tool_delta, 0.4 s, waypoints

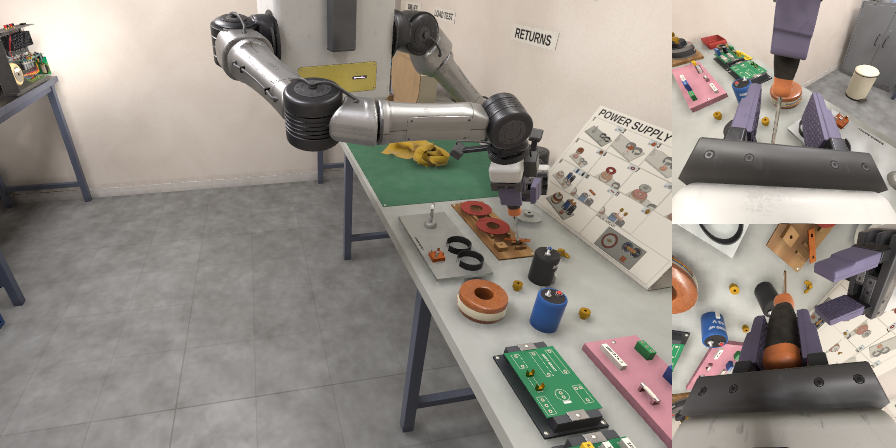R 350 381 746, 36 91 22, 40 -36 84, 29. L 393 414 809, -50 1 -87, -85 21 49, 46. Base. Camera 1429, 0 52 85, 100 0 0

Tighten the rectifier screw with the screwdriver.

R500500500500500500471 L501500478500500500500 B500500500
